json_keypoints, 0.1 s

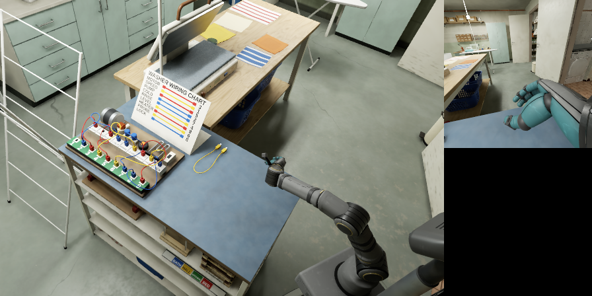R 607 89 1103, 74 -2 -67, -3 -100 0, 30, tips 13 18 105, 18 61 105, 3 61 105. Base. Camera -55 812 2156, 56 -38 -73, -45 -89 12
{"arm": {"points": [517.4, 91.7, 1183.3, 607.4, 114.5, 1103.2, 606.1, 64.4, 1103.2], "thumb": [12.8, 18.0, 104.8], "index": [17.9, 60.7, 105.3], "middle": [3.4, 60.7, 105.3]}, "base": [0.0, 0.0, 0.000]}

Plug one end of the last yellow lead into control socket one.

{"arm": {"points": [517.7, 91.7, 1183.2, 607.6, 114.4, 1103.0, 606.4, 64.5, 1103.1], "thumb": [12.8, 17.3, 104.8], "index": [17.6, 61.0, 105.4], "middle": [3.6, 61.3, 105.0]}, "base": [43.2, -38.5, 0.119]}
